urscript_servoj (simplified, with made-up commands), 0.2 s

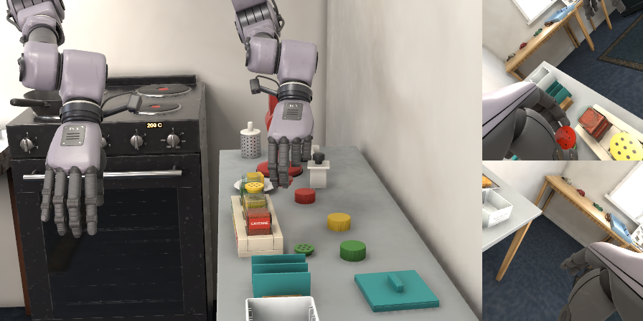R joints 33 -19 45 152 44 -161, 621 41 984, 0 0 -100, 100 0 0, 96, tips 15 -12 123, 26 105 124, 5 106 125, -16 106 122, -40 102 103. L joints -8 18 98 26 -54 -14, 436 348 969, 0 0 -100, -97 23 0, 30, tips 15 -23 124, 22 -68 125, 5 -69 125, -12 -42 56, -28 -40 51. Torso joints 786. Base. Camera 1566 254 1352, -96 2 -30, 3 100 -2
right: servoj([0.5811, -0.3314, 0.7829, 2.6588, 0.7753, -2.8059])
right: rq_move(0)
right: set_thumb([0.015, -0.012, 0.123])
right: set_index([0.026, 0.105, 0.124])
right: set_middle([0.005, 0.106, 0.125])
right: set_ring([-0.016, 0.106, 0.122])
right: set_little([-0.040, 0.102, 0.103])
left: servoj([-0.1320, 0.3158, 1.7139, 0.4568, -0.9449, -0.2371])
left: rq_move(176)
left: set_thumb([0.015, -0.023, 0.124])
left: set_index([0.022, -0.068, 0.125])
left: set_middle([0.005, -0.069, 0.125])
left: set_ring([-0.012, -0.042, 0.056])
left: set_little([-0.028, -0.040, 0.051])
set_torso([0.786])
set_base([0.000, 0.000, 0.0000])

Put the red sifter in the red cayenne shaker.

right: servoj([0.5794, -0.3313, 0.7860, 2.6595, 0.7761, -2.8073])
left: servoj([-0.0846, 0.2196, 1.7456, 0.3639, -1.0284, -0.2319])
left: rq_move(216)
left: set_thumb([0.016, -0.033, 0.122])
left: set_index([0.022, -0.063, 0.125])
left: set_middle([0.005, -0.064, 0.123])
left: set_ring([-0.012, -0.043, 0.056])
left: set_little([-0.027, -0.040, 0.051])
set_base([0.000, 0.000, -0.0001])
